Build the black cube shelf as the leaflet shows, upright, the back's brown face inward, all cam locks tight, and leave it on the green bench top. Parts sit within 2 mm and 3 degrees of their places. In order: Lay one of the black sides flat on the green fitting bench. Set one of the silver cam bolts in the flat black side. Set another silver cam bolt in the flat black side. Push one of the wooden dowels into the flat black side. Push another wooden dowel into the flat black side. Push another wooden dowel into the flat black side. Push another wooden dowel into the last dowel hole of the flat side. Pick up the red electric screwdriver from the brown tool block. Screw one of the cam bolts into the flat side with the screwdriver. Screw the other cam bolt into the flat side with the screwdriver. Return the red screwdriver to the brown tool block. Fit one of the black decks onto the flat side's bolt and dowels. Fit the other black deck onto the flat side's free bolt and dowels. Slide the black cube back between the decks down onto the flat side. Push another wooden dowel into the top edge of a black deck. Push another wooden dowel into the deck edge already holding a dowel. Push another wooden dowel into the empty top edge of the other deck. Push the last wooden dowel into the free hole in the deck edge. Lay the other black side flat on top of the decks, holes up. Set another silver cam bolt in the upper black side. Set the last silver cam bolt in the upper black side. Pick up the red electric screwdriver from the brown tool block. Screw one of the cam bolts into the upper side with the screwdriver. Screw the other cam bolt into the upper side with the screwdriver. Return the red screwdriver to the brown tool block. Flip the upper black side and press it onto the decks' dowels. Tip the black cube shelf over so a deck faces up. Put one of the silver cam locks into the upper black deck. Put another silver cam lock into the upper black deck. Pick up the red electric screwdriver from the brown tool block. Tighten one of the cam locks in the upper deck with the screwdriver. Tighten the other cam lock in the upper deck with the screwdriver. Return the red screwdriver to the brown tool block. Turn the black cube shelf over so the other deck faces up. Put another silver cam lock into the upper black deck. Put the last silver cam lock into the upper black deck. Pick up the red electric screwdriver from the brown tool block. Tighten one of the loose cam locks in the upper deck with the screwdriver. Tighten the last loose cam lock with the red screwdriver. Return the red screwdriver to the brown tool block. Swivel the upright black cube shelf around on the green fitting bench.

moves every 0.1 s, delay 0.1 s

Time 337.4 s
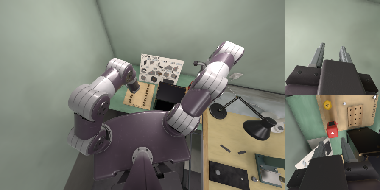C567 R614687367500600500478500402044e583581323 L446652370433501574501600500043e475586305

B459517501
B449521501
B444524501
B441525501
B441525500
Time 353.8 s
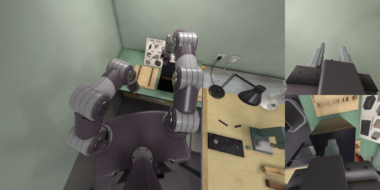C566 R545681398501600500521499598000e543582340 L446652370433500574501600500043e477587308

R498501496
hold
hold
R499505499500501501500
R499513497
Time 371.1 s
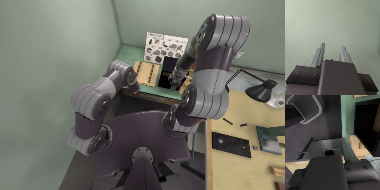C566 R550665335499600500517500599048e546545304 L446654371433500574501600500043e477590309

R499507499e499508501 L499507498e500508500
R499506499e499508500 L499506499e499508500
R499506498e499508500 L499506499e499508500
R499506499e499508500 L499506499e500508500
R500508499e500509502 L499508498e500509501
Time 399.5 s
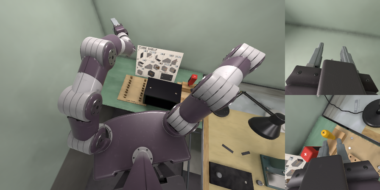C566 R623687348542580542539526412024e587575311 L454604414455499589496600499049e464564309

R510559487484516525500
R509558488485515524500
R508552488486514521500
R508544488487513518500
R505530491490509513500
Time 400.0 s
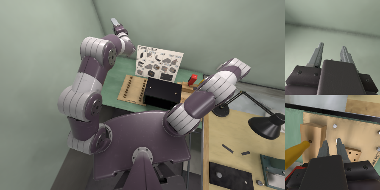C566 R628717343510599509505508400024e598601316 L454604414455499589496600499049e464564309

R502518494494506508500
R500507497497503503500
hold
R499499499
hold
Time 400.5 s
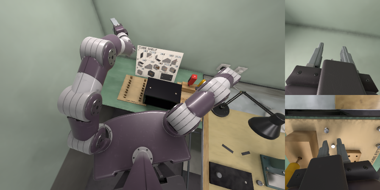C566 R629724341500600500496500400024e600609316 L453604414455499589496600499049e464564309

R499500499
R494501500
R488503501
R481506502
R477509503501500500500
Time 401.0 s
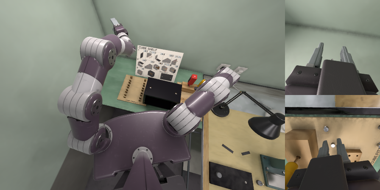C566 R626726342500600500496500400024e598609318 L453604414455499589496600499049e464564309

R482512502
R491514500
R497514499
R499511499
R499506499
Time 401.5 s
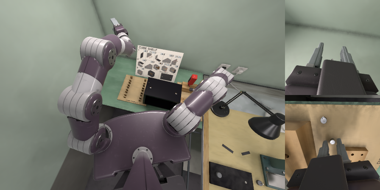C566 R620733342500600500496500400024e596615319 L454604414455499589496600499049e464564309

hold
hold
R499498499500500500476
hold
hold
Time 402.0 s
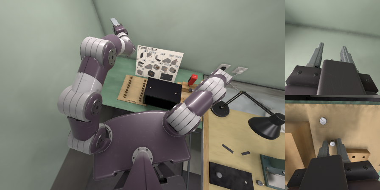C566 R620734343500600500496500400013e596615319 L454604414455499589496600499049e464564309

hold
R499498499
R499491499
R498482498
R493469495500499500500
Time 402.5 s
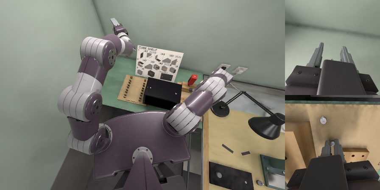C566 R620731342500600501496501400012e596612319 L453604414455499589496600499049e464564309

R485459492
R476451488500499500500
R470447485500498501500
R467446484500498501500
R467447484
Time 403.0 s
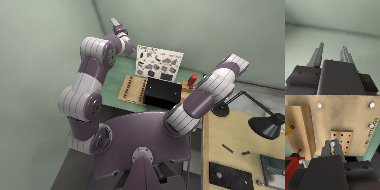C566 R608706337501600502499502400012e590584317 L453604414455499589496600499049e464564309

R466447484500498501500
R463449485500497502500
R458453487500495502500
R452459489500492502500
R445469492500489501500
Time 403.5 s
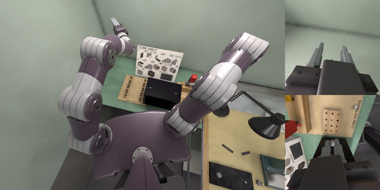C566 R588681330500600503507503400013e574558309 L454604414455499589496600499049e464564309

R440477496500486501500
R437486499500482502500
R436493502500479502500
R436497508500477502500
R436498513500476502500
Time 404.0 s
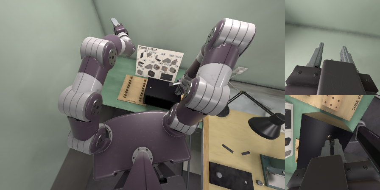C566 R557675330499600503539503408013e553550311 L454604414455499589496600499049e465564309

R438498519500476502500
R440497525501478502500
R446497530501482502500
R453498531500486502500
R466498525500490502500
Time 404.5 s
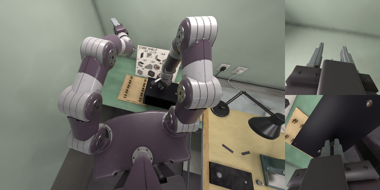C566 R529675343497600501568503427012e534552316 L454604414455499589496600499049e465564309

R479498517501494502500
R490499508
hold
hold
hold
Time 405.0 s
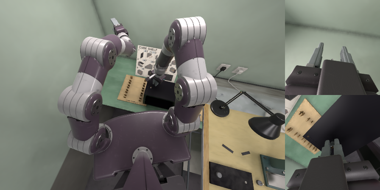C566 R523675347495600502572505431012e531554318 L454604414455499589496600499049e465564309

R499499500
hold
R497500498
R492502495
R486505491
R481508488499501500500
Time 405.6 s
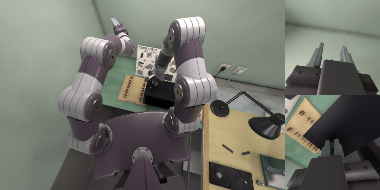C566 R521676346495600502572505431012e529554318 L454604414455499589496600499049e465564309

R482509490
R489508495
R497505498
R500502499
hold
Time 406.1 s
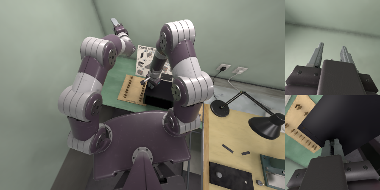C566 R516680343496600501571504430012e525557319 L454604414455499589496600499049e465564309

hold
hold
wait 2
R499501499
R499503499
hold
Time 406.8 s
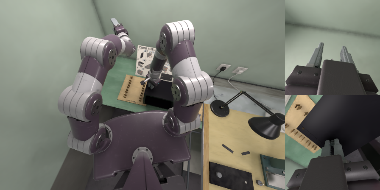C566 R515681344495600501571504430012e525558320 L454604414455499589496600499049e465564309

hold
hold
R499500499500500500510
hold
R500499499
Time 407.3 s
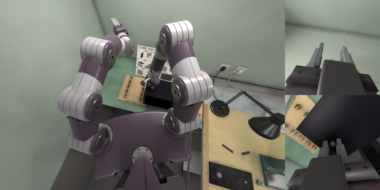C566 R515681344495600501571504430022e525558320 L454604414455499589496600499049e465564309

hold
R500494498
R499487498
R508480495500502500500
R524476488500506500500
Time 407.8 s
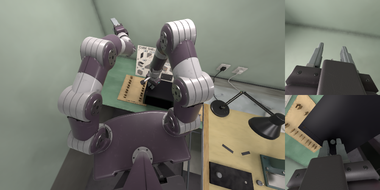C566 R517676343495600501571504429022e527554317 L454604414455499589496600499049e465564309

R541478480500512500500
R552484475500517500500
R558489472500520499500
R560492471500522498500
R559496471499523498500
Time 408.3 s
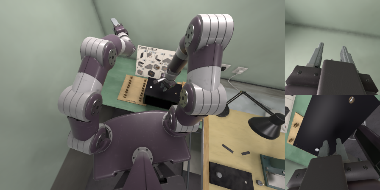C566 R543668332495600503546505411022e543545305 L454604414455499589496600499049e464564309

R559501471499525498500
R560509471499526498500
R558518472498525498500
R555527472498523498500
R551535474498519497500
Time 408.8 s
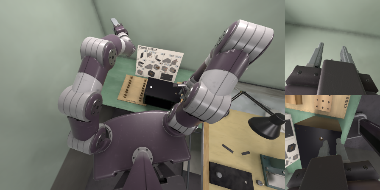C566 R573674319496600503504503400022e564550301 L454604414455499589496600499049e465564310

R547541475499516497500
R544546476499515498500
R540547477499513498500
R540547478499511498500
R540547479499509498500
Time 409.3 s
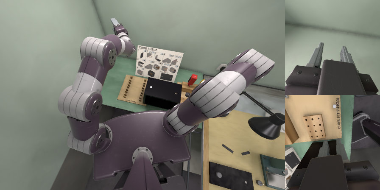C566 R596697308498600502479502402022e585572298 L454604414455499589496600499049e464564309

R540548479499508498500
R539546479499508498500
R537544480499507499500
R531537483499505499500
R521525488500504498500
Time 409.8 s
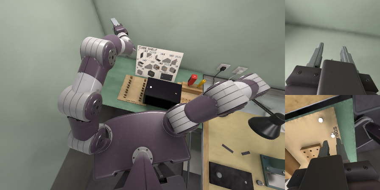C566 R615721299498600500467500406022e605594294 L453604414455499589496600499049e464564309

R511514493e514514498 Le500501500
hold
R500501498
R499499498500500500500
R499499498
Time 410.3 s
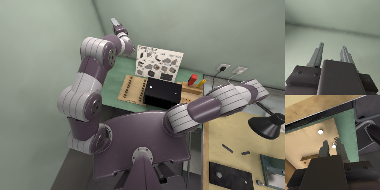C566 R619725298499600500465500406022e608598293 L453604414455499589496600499049e464564309

hold
hold
R494501502
R489504504
R482507507500500499500
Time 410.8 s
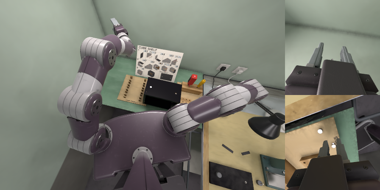C566 R616726299499600500465500406022e607599294 L453604414455499589496600499049e464564309

R478509509
R483512506
R492515502
R498514500
R500511500
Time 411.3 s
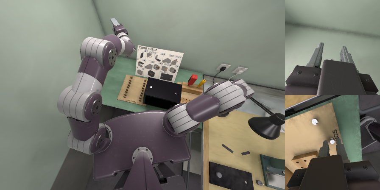C566 R610733301500600500465500406022e602606297 L454604414455499589496600499049e464564309

R500506500
R499501499
hold
R499498499500500500478
hold
